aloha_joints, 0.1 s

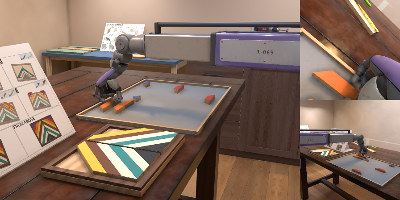R joints 16 88 221 6 -63 -16, 792 -183 21, -21 0 -98, 98 -3 -21, 14, tips 17 24 104, 18 71 105, 6 36 87, -9 31 78, -18 32 70. Torso joints 680. Base. Camera 227 983 392, 32 -91 -27, -94 -33 1
[0.281, 1.530, 0.221, 0.109, -1.106, -0.277, 0.15, 0.017, 0.024, 0.104, 0.018, 0.071, 0.105, 0.006, 0.036, 0.087, -0.009, 0.031, 0.078, -0.018, 0.032, 0.070, 0.680, 0.000, 0.000, 0.000]

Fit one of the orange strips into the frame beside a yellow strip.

[0.280, 1.522, 0.221, 0.110, -1.097, -0.278, 0.10, 0.017, 0.027, 0.104, 0.017, 0.067, 0.105, 0.006, 0.037, 0.087, -0.009, 0.031, 0.078, -0.018, 0.032, 0.070, 0.680, 0.000, 0.000, 0.000]
